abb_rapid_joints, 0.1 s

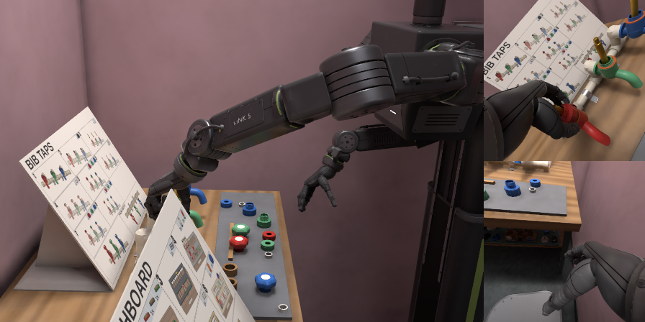R joints -54 2 10 136 24 -55 30, 207 -198 -25, -3 54 -84, 84 -44 -31, 81, tips 13 -10 103, 18 89 104, 3 90 105, -11 90 102, -24 88 86. L joints 98 38 -123 87 75 -30 36, 609 168 124, -2 1 -100, -90 43 2, 37, tips 15 -14 104, 21 -64 105, 5 -63 105, -8 -35 49, -18 -34 45. Torso joints 759. Camera 573 1100 570, -10 -94 -33, -99 10 3
T_ROB_R: MoveAbsJ [-53.9,2.3,9.9,135.8,24.1,-54.9,30.3], vmax, fine, tool0;
T_ROB_R: g_MoveTo 80.6;
T_ROB_R: Set_thumb [12.6,-10.4,103.3];
T_ROB_R: Set_index [17.7,89.0,104.3];
T_ROB_R: Set_middle [3.3,89.6,105.3];
T_ROB_R: Set_ring [-10.5,89.9,102.2];
T_ROB_R: Set_little [-23.7,87.8,85.8];
T_ROB_L: MoveAbsJ [97.5,38.4,-123.3,87.0,75.3,-29.6,35.9], vmax, fine, tool0;
T_ROB_L: g_MoveTo 36.5;
T_ROB_L: Set_thumb [15.0,-14.2,104.5];
T_ROB_L: Set_index [20.8,-63.7,105.3];
T_ROB_L: Set_middle [4.5,-62.8,104.9];
T_ROB_L: Set_ring [-8.1,-34.6,49.0];
T_ROB_L: Set_little [-18.4,-34.0,44.5];
Set_torso [758.9];

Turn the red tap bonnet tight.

T_ROB_R: MoveAbsJ [-54.0,2.4,9.9,135.9,24.1,-54.9,30.3], vmax, fine, tool0;
T_ROB_L: MoveAbsJ [93.8,36.1,-116.9,91.0,52.5,-51.3,79.7], vmax, fine, tool0;
T_ROB_L: g_MoveTo 35.9;
T_ROB_L: Set_thumb [13.6,-14.8,104.5];
T_ROB_L: Set_index [20.3,-63.4,105.3];
T_ROB_L: Set_middle [4.6,-62.5,104.9];
T_ROB_L: Set_ring [-8.6,-35.1,52.5];
T_ROB_L: Set_little [-18.2,-33.9,45.7];
